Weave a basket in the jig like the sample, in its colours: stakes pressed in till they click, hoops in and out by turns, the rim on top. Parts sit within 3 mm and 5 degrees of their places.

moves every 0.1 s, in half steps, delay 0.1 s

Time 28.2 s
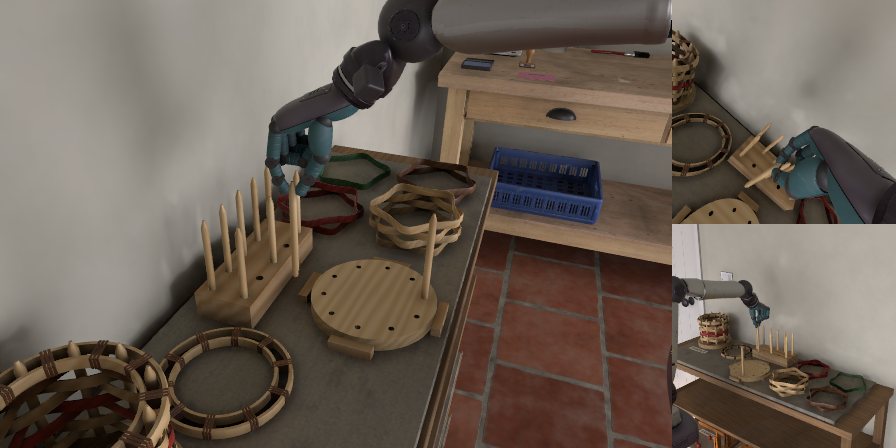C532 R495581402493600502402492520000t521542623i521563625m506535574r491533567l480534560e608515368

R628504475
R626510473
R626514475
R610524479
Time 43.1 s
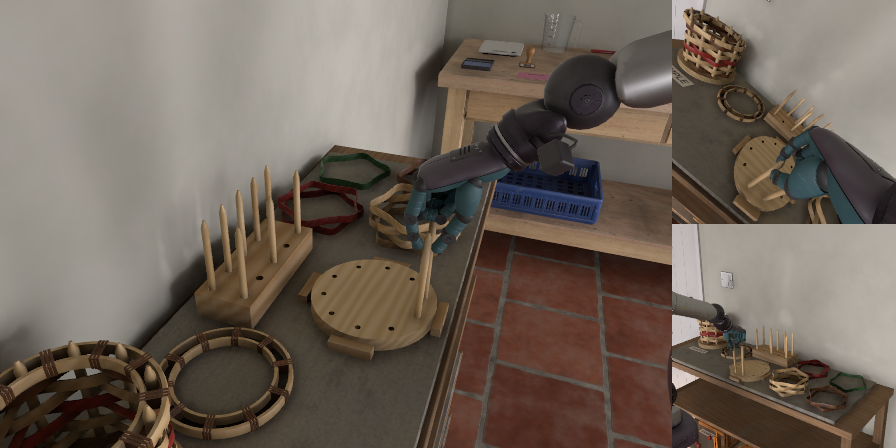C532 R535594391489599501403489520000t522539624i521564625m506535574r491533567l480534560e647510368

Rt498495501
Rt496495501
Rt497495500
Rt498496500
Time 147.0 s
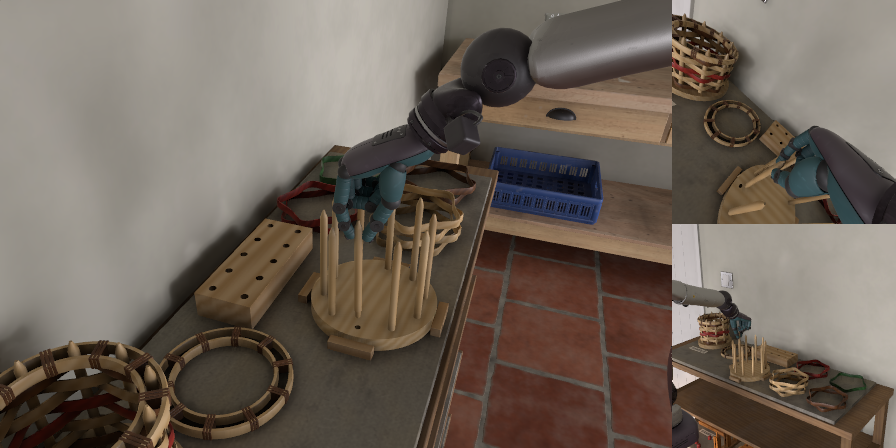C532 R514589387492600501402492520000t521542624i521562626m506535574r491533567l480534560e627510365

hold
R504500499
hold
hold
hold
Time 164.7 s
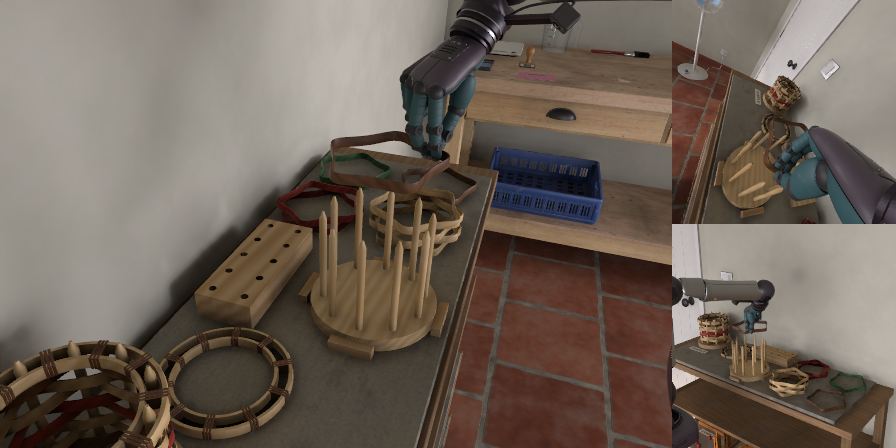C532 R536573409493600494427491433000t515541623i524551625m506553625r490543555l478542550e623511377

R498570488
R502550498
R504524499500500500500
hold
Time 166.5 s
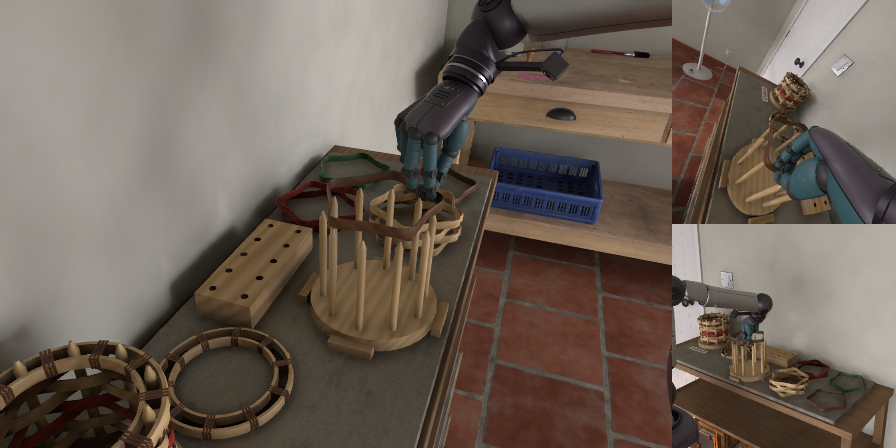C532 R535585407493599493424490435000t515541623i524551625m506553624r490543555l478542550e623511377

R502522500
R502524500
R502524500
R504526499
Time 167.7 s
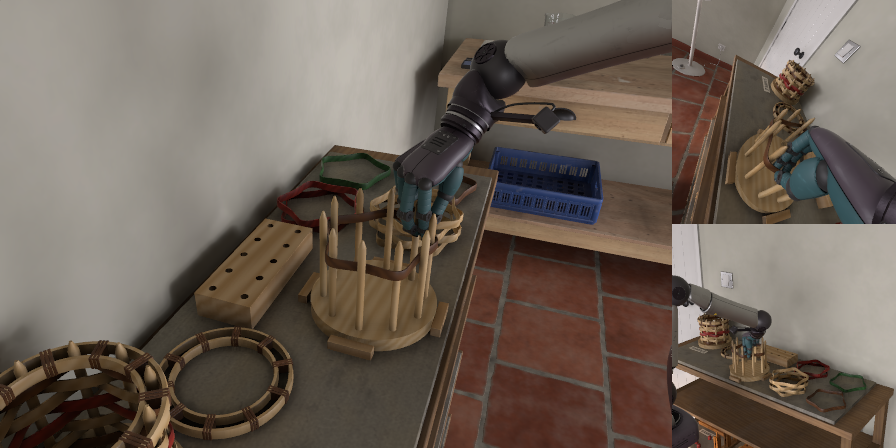C532 R535600407492599493423489437000t515541623i524551625m506553625r490544555l478542550e618513379

hold
hold
Rt503518492i499495498m500499498
Rt497481500i501508501m501508499
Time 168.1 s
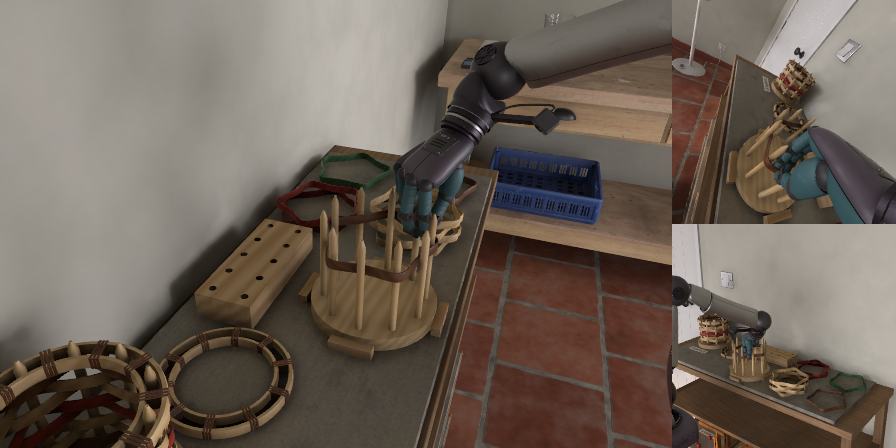C532 R536600407492599493423489437000t515541623i524552625m506553625r490544555l478542550e618513379

Rt497480501i499508501m502508499
Rt498477501i498508501m502508499
Rt497481499i499508500m501510500
Rt498489499i499508500m498512501
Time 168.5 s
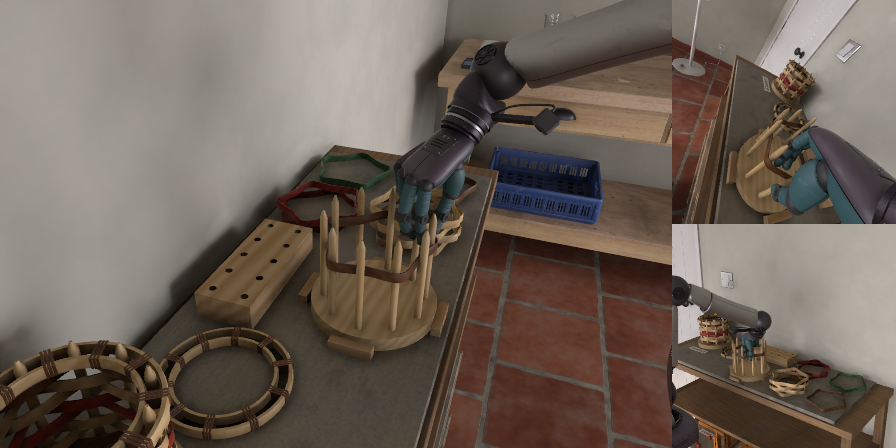C532 R536600407492599493423489437030t512518624i523562626m508565623r490543555l478542550e618513379

Rt498495500i499508500m497513502
Rt499500501i499508500m497511502
Ri499509499m498507501
Ri499509499
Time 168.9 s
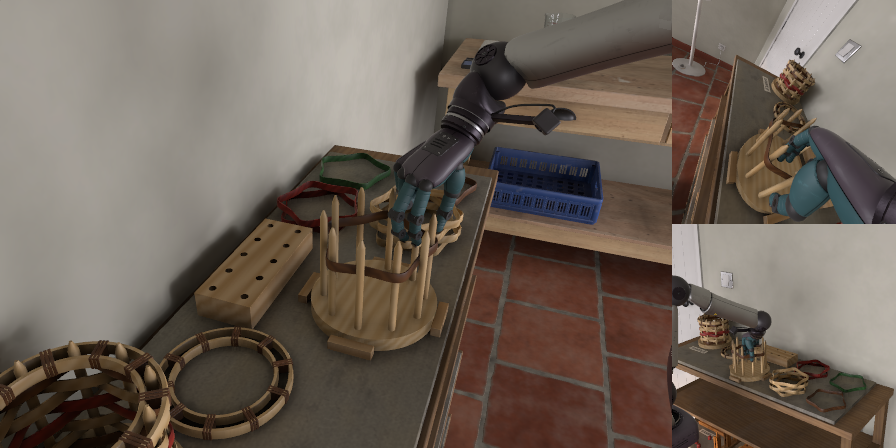C532 R536600407492599493423489437046t510513624i522571626m505578625r490543555l478542550e618513379

Ri500508499m499501500
Ri500505500
hold
hold
R502482500
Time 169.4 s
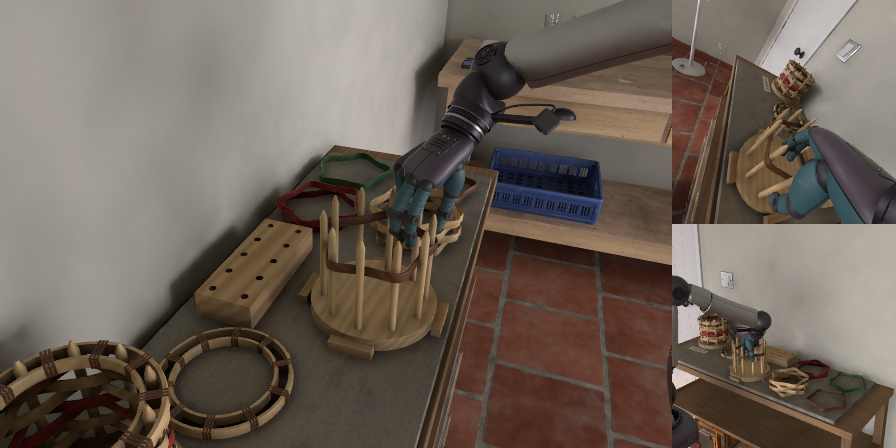C532 R536600407492599493423489437052t510514624i521580626m504580626r490543555l478542550e618513379

R502462500
R502438500
R502424502
R502426502
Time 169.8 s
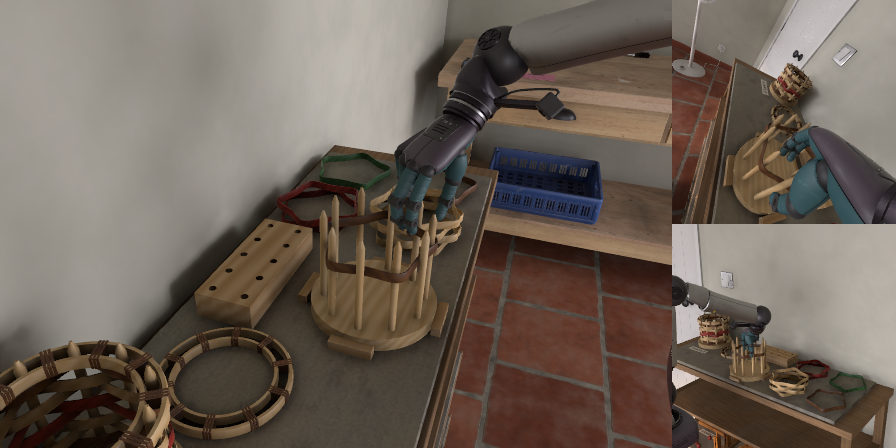C532 R536593407492599493423489437052t510514624i521580626m504580626r490543555l478542550e620512378

R502440500
R502462500
hold
hold
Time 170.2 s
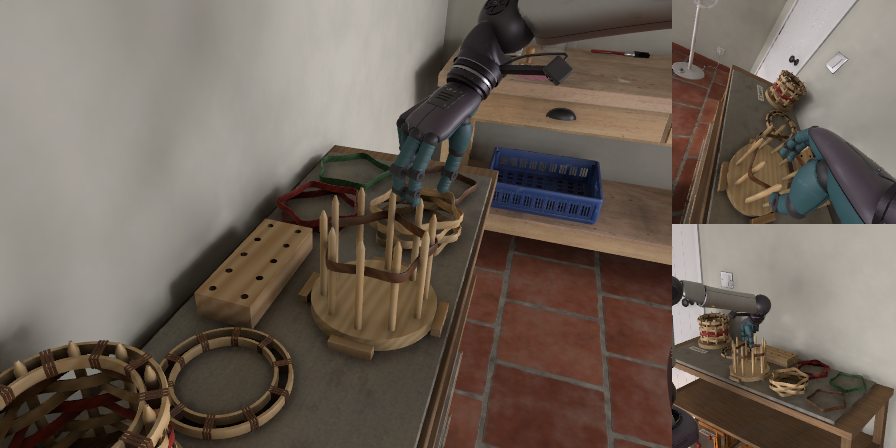C532 R536584407492599493423489437052t510514624i521580626m504580626r490543555l478542550e623511377

hold
hold
Rt505515500i500513500m500515500r500497504l502498504
Rt505524500i500516499m500518501
Rt507535492i501517498m500518500r500497504l501498504
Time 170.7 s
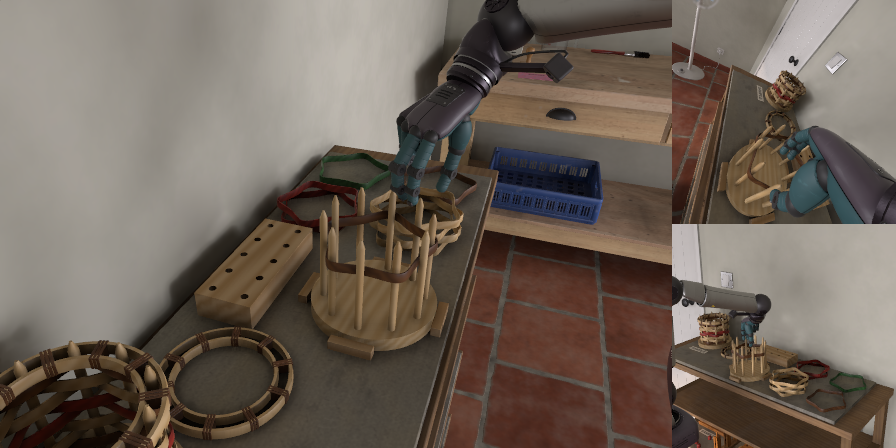C532 R535584407492599493423489437052t513521624i521588626m504588626r490541558l479540552e623511376

Rt507538482i502517496m500518498r500496503l501498504
Rt507535478i502517495m500518497l502498503
Rt507529477i502517494m500518496r500496503l502498503
Rt505520482i502516493m500517494r500496503l502498503
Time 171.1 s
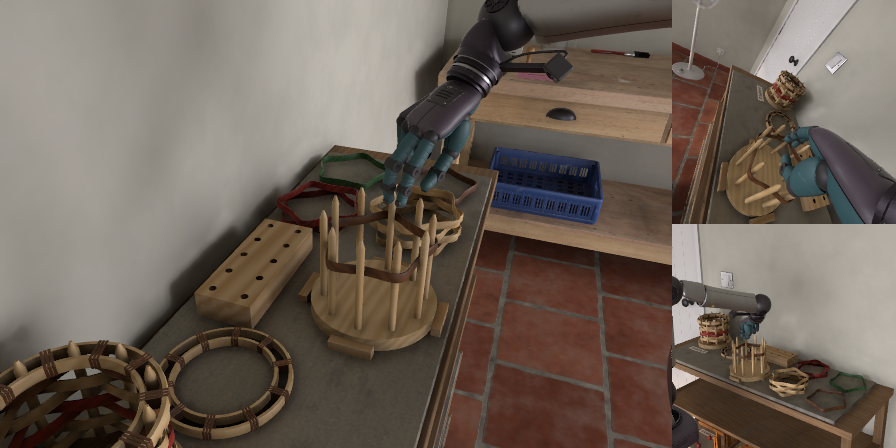C532 R535584407492599493423489437030t521566606i523610621m504612624r490537562l480537557e623511376

Ri502516491m500517492l502498503
Ri501513491m500517491
Ri501511492m501514492
Ri501510491m501510494
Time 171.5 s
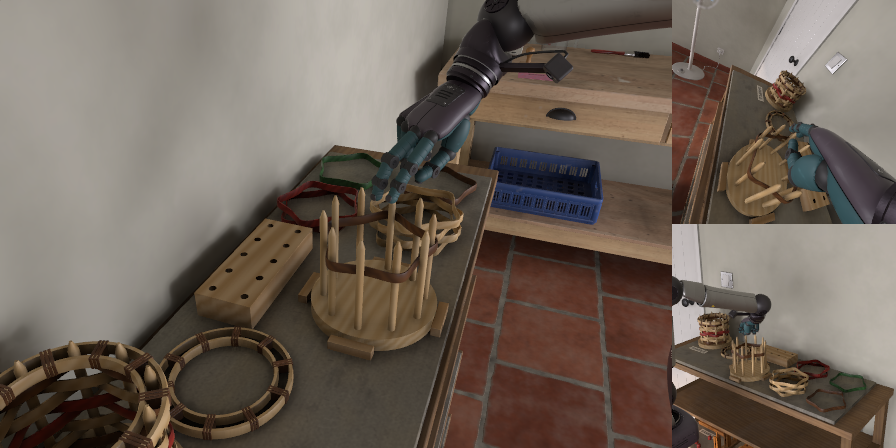C532 R536584407492599493423489437036t525582592i525629610m504635615r491534565l481535560e623511376

Ri501509491m500507496
Ri501508492m500505497
Ri501506493m500505497
R502498498500506500500m500505497
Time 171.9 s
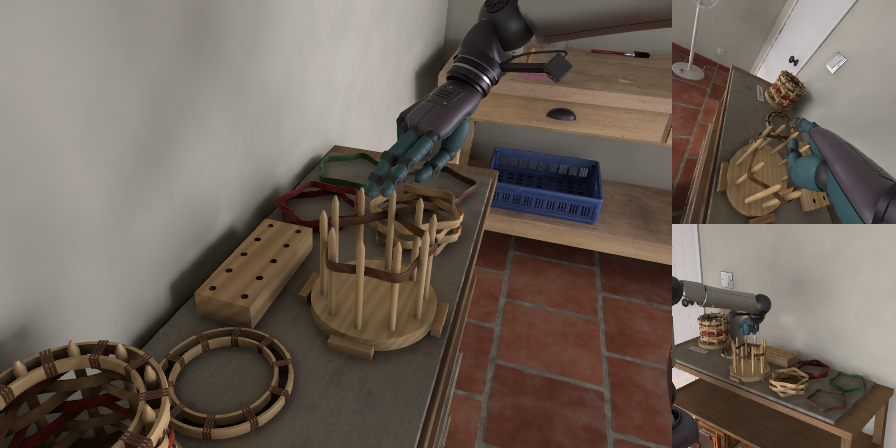C532 R535584407492599493423489437047t525582591i527642599m504645608r491534565l481535560e623511376

R499498494500514502500m500504497
R496498488500526502500m500504497
R492498483501538504500t500500501m500504496
R489498481501544504500t500500503m500504497
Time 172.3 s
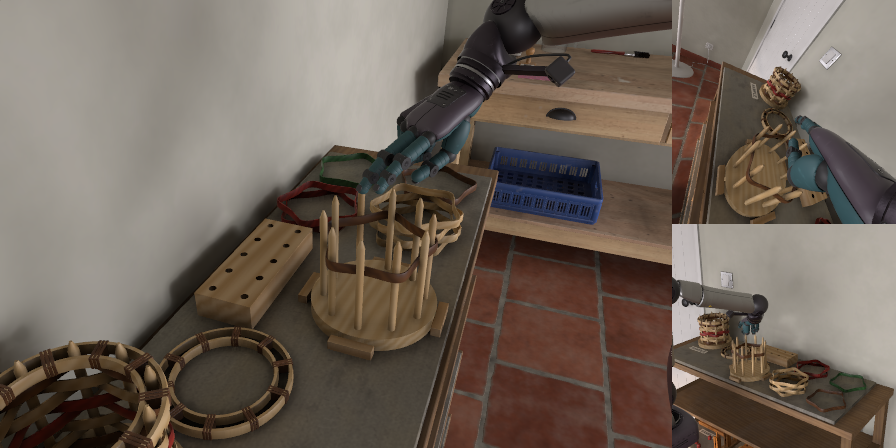C532 R535584406491599494417489445050t525582591i527643597m504650605r491534565l481535560e625511375

R489498479501546504500
R489498479501548504500t500500499m500501499
R489498479501548504500t500500497
R489498479501548504500
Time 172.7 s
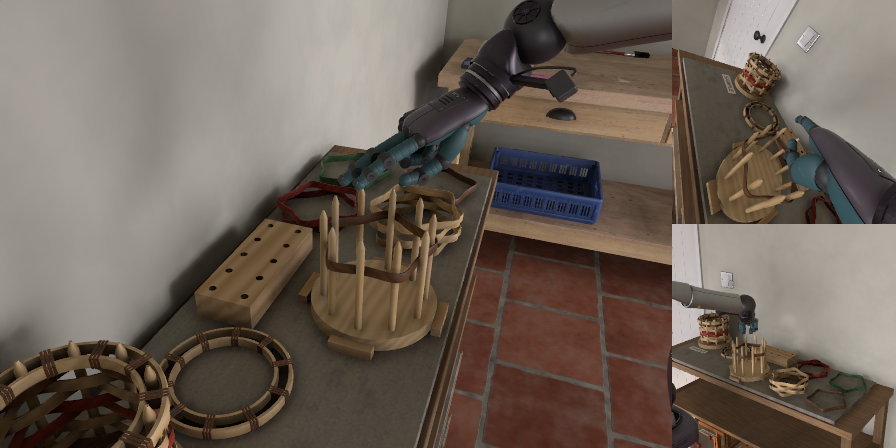C532 R532584402487599497405487470051t525582593i527643597m504653602r491534565l481535560e633510370

R489498479501548504500
R489500479501548504500
R487500478501548504500
R487500480501548504500
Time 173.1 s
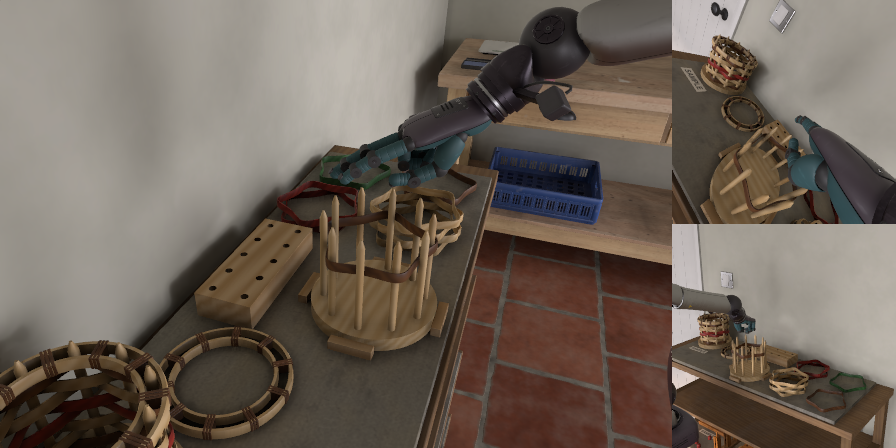C532 R530584399486599501401486498051t525582591i527643597m504653602r491534565l481535560e640509367

R487498480501548504500
R487496480501548504500
R487496480501546504500
R485498480501546504500
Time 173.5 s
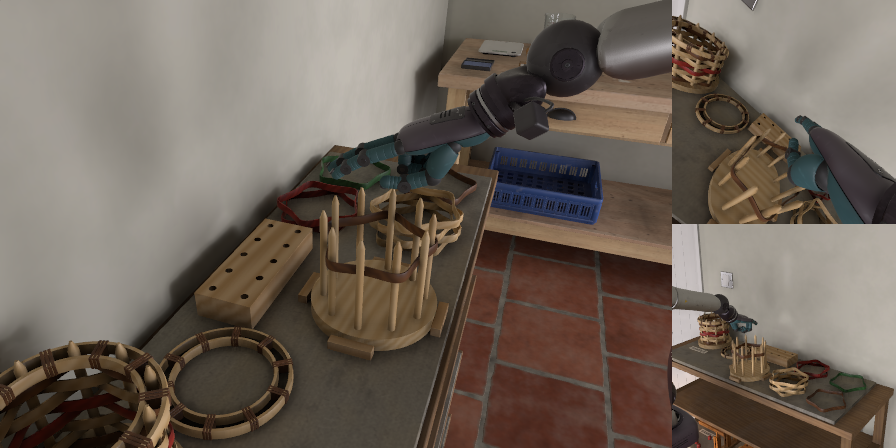C532 R528584395485599506405484526051t525582591i527643597m504653602r491534565l481535560e643509366

R487500481501548504500
R485500482501548506500
R485500482503550506500
R485500482503550506500
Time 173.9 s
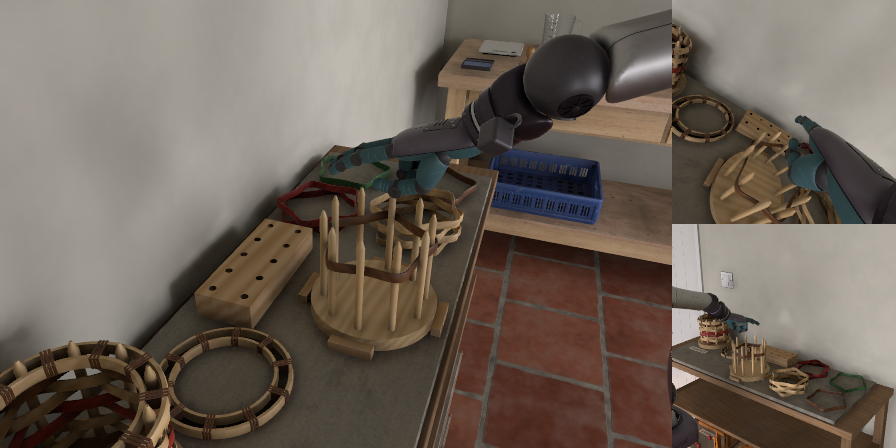C532 R525584392485598510416482550051t525582591i527643597m504653602r491534565l481535560e642509367

R485502482501550506500
R485504480503548506500
R483508476504548503500
R480512472506548503500
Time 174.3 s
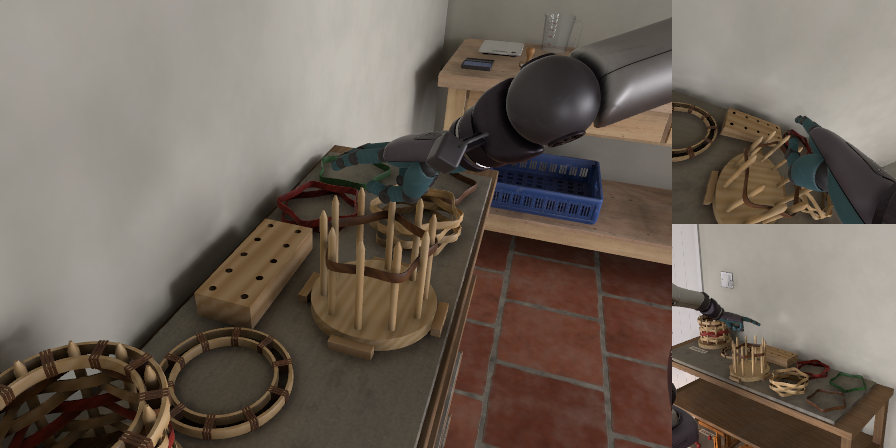C532 R522585388486598517437479575051t525582591i527643597m504653602r491534565l481535560e631510370

R480516472508548503500
R480520470510546503500
R480524470512546502500
R480526470512546502500
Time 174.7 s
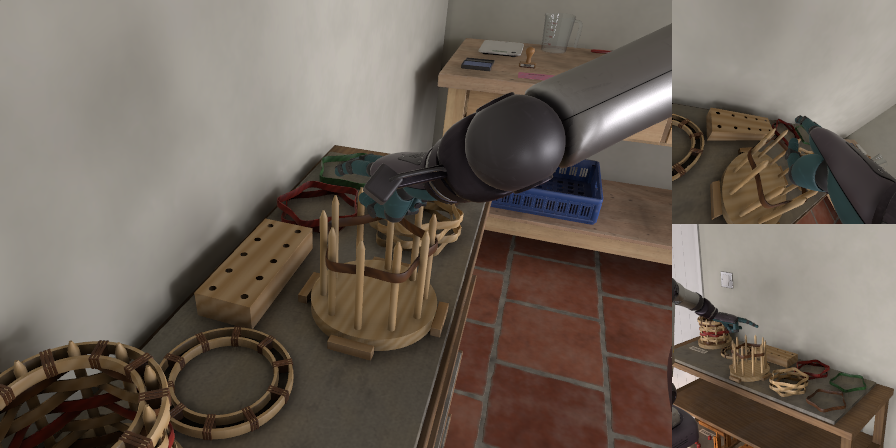C532 R518588383491596525460473588051t525582591i527643597m504653602r491534565l481535560e616513370

R480528470512548502500
R480528470510548501500
R480528470510546501500
R480528470510546501500
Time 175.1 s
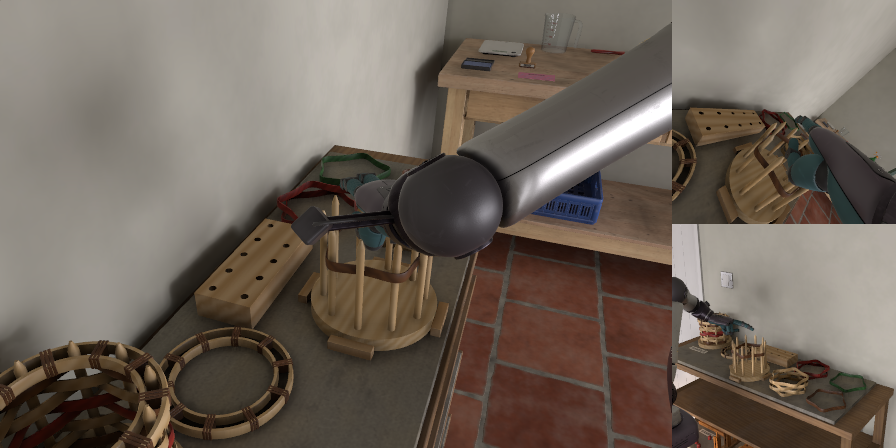C532 R514593378498594533486467593051t525582591i527643597m504653602r491534565l481535560e598520366

R480528470512546502500
R478528471512546502500
R478528471512546502500
R480526474510544503500e427572451
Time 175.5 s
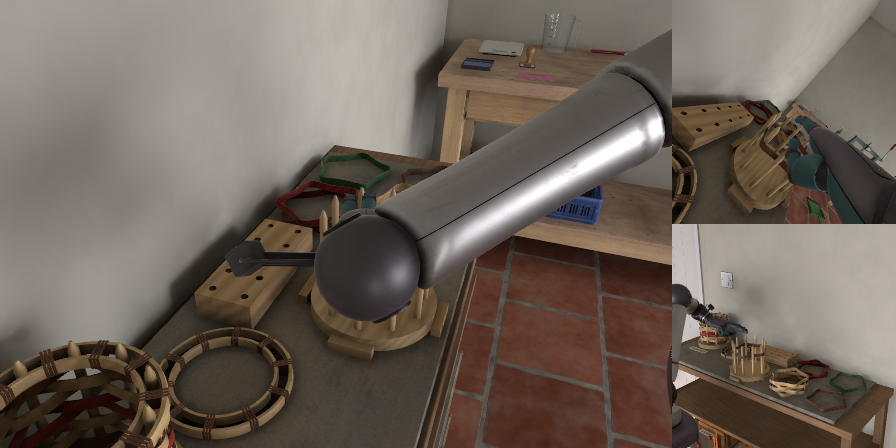C532 R510598373507592539513460591051t525582591i527643597m504653602r491534565l481535560e583531359

R483524478508538501500e441568447
R487522481506528501500e459554451
R494522489504516501500e475536463
R499526496e487522476
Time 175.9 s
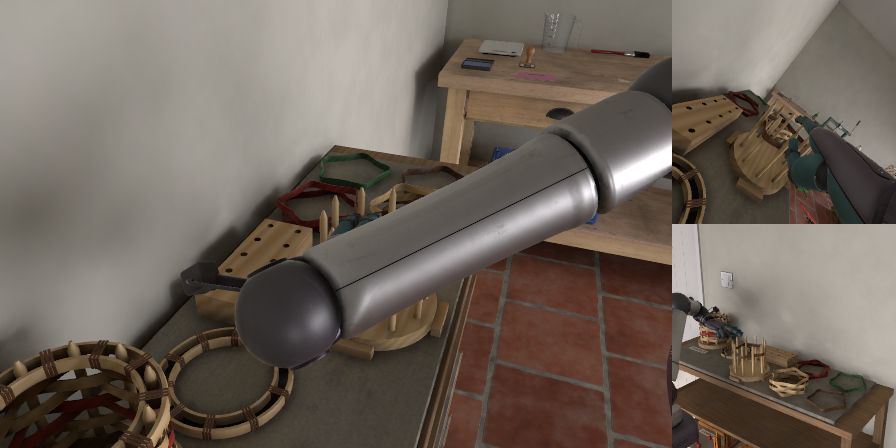C532 R508602370514590541529457585051t525582591i527643597m504653602r491534565l481535560e575539352

R502528502e494514483
R502532502e495512480
R502532502e493514481
R502536500e492514485
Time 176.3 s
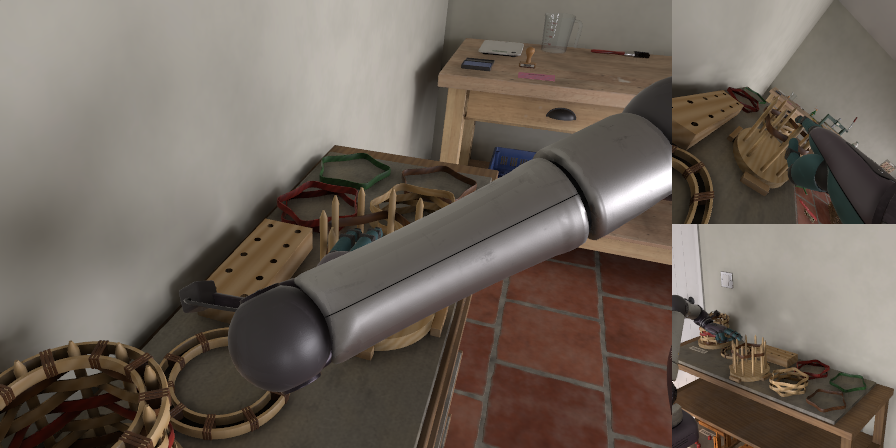C532 R508607370514590541531456585051t525582591i527643597m504653602r491534565l481535560e574542349

R502540500
R504536501
Ri497499502m501500501
Ri496498504
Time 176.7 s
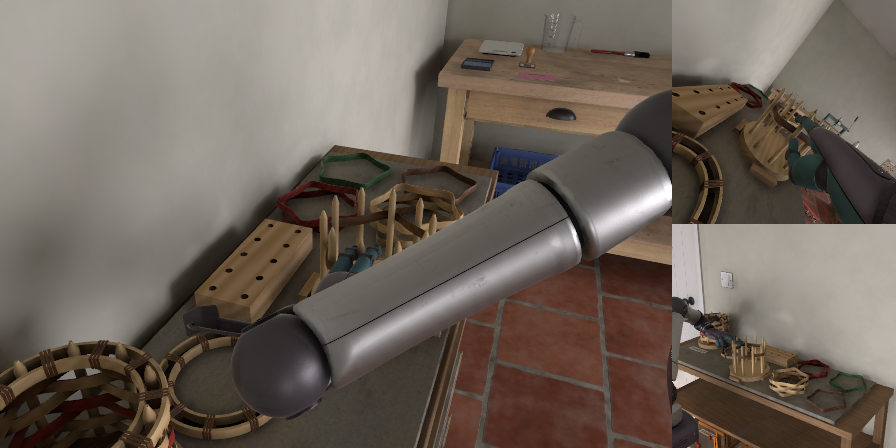C532 R508613369515590542530456585052t525582591i528644596m504654601r491534565l481535560e573544347

R502502502i495497505m502498502
Ri494497504m503499501
Ri494498502m503502497
Ri495505493m504502497
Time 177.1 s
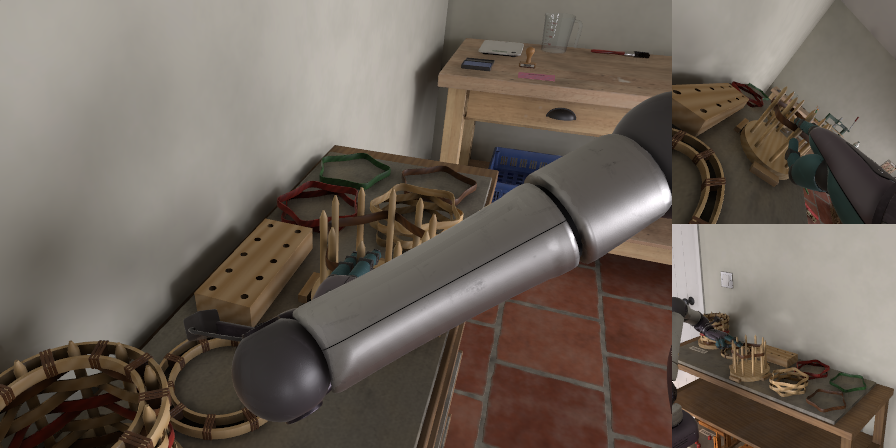C532 R508614370515590542530456585051t525582591i527642599m504653602r491534565l481535560e572544347

R504502501m505503495
R504506501m505502496
R502508502i496505493m505501498
R502508502i496505493m505500500
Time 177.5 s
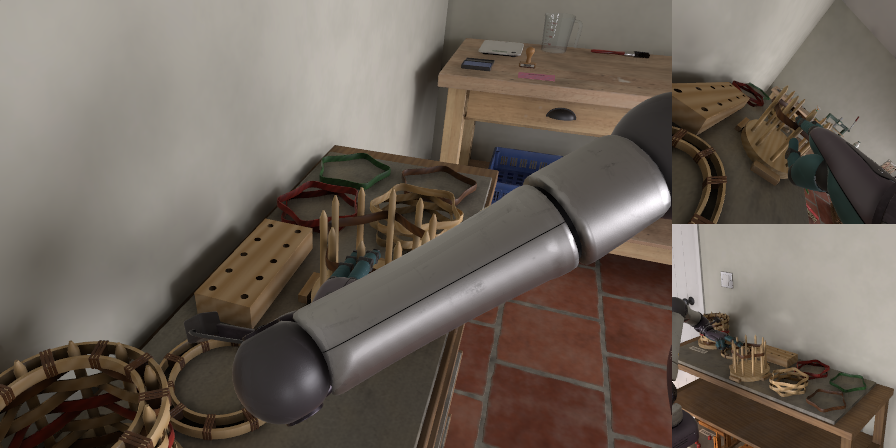C532 R508615369515590541530456585053t525582591i527645595m504654600r491534565l481535560e572544347

R502510502i496505493m505498503
R502510502i496504493m504495507
R502510502i496504494
R502510502i497503495m504495507
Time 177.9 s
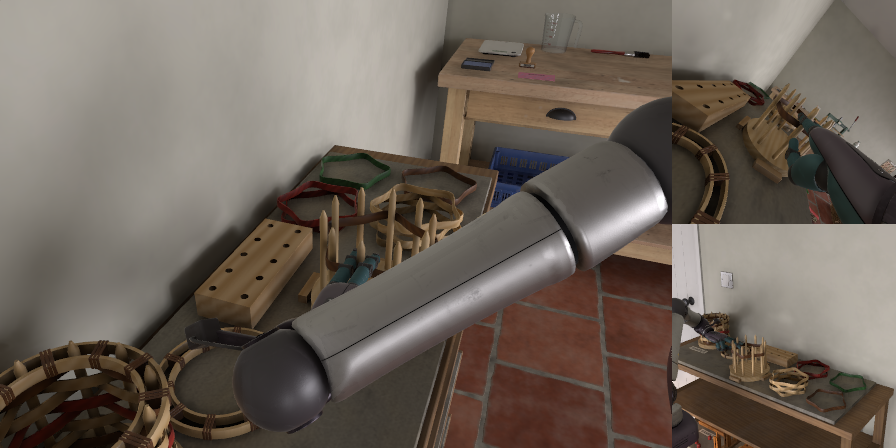C532 R508617369515590542530456584055t525582591i527650589m505655600r491534565l481535560e572545346

R502514502i497502497m503493509
R502514502i497499501m503490511
R502514502i496496506m502490511
Ri496492511m502495507
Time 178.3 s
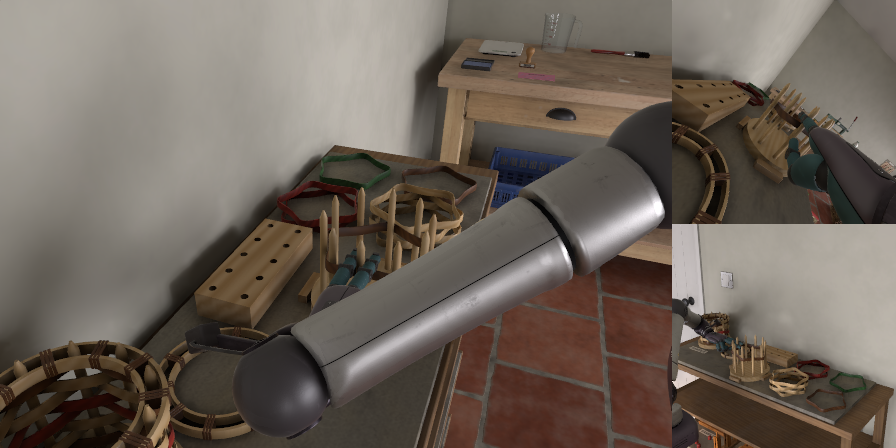C532 R508617370515589543530454584056t525582591i527650588m505656600r491534565l481535560e571546346

R502498500500500500500i496489514m502500500
Ri496488513m501504494
Ri496489511m502505493
Ri497492508
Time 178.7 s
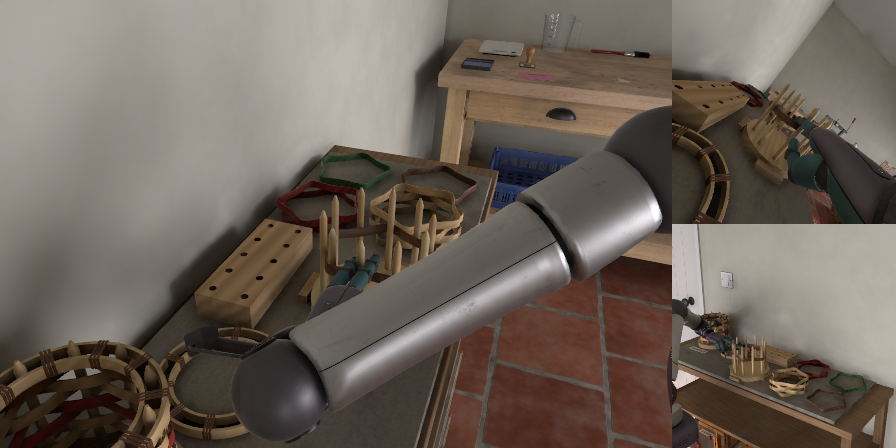C532 R508617370516588544530453583052t525582591i526642598m503655600r491534565l481535560e571547345

Rm504505493
Ri498495505m504504493
R502502500i498497503m505503494
R502506500496500501500i498498501
R502510500i497500499m505503494
R504514497494500501500i497501499
